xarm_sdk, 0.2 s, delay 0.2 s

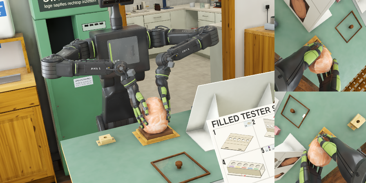R 473 8 137, 14 85 -50, 27 -52 -81, 33, tips 59 94 83, 38 132 106, 6 151 104, -26 138 104, -45 100 102. L 473 -6 138, 16 -85 -51, -27 -53 80, 34, tips 59 -94 83, 39 -132 107, 6 -153 103, -24 -142 100, -46 -102 101. Base. Camera 1752 -447 676, -91 27 -32, 32 94 -10
right.set_servo_cartesian([472.6, 8.2, 136.6, -121.9, -17.4, 1.2])
right.set_gripper_position(288)
right.move_thumb(58.9, 94.3, 83.0)
right.move_index(37.9, 132.4, 106.4)
right.move_middle(6.3, 151.3, 104.3)
right.move_ring(-26.1, 138.2, 103.7)
right.move_little(-44.8, 100.2, 101.8)
left.set_servo_cartesian([473.3, -6.2, 137.5, 122.2, -18.1, -0.7])
left.set_gripper_position(299)
left.move_thumb(59.1, -93.6, 83.2)
left.move_index(39.4, -132.0, 106.6)
left.move_middle(5.7, -152.8, 102.7)
left.move_ring(-24.3, -142.4, 100.0)
left.move_little(-45.9, -102.2, 100.5)
base.move(0.0, 0.0, 0.0)

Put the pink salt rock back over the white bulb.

right.set_servo_cartesian([470.2, -20.4, 152.5, -117.6, -17.7, 0.5])
right.set_gripper_position(256)
right.move_thumb(63.4, 91.3, 84.6)
right.move_index(33.9, 130.9, 108.5)
right.move_middle(6.0, 143.4, 112.4)
right.move_ring(-21.8, 131.3, 109.8)
right.move_little(-44.7, 107.4, 97.5)
left.set_servo_cartesian([469.7, 22.6, 152.6, 117.8, -18.0, 0.3])
left.set_gripper_position(246)
left.move_thumb(63.1, -91.6, 84.7)
left.move_index(33.5, -130.2, 108.8)
left.move_middle(5.5, -143.7, 111.7)
left.move_ring(-21.7, -138.4, 104.3)
left.move_little(-44.5, -106.8, 97.5)
